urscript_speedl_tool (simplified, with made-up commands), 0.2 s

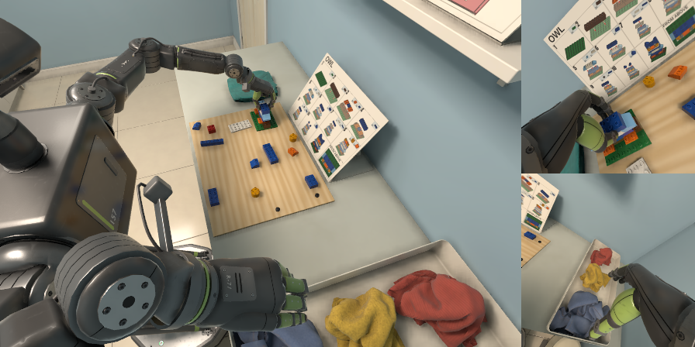R -21 406 86, 0 100 0, 99 0 16, 96, tips 15 -12 123, 21 106 124, 4 106 125, -13 107 122, -28 104 102. L -5 717 883, 1 100 -1, -97 1 -26, 26, tips 15 -26 124, 24 -67 125, 6 -67 125, -10 -42 56, -22 -42 51. Base. Camera 820, -2 80 60, 100 3 0

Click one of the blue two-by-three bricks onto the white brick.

right: speedl(in_tool([-0.003, -0.003, 0.000, 0.00, 0.00, 0.00]), a=5)
right: rq_move(0)
right: set_thumb([0.000, 0.000, 0.000])
right: set_index([0.000, 0.000, 0.000])
right: set_middle([0.000, 0.000, 0.000])
right: set_ring([0.000, 0.000, 0.000])
right: set_little([0.000, 0.000, 0.000])
left: speedl(in_tool([0.002, 0.002, 0.021, 0.00, 0.00, 0.00]), a=5)
left: rq_move(227)
left: set_thumb([0.000, 0.000, 0.000])
left: set_index([0.000, 0.000, 0.000])
left: set_middle([0.000, 0.000, 0.000])
left: set_ring([0.000, 0.000, 0.000])
left: set_little([0.000, 0.000, 0.000])
set_base([0.000, 0.000, 0.00])
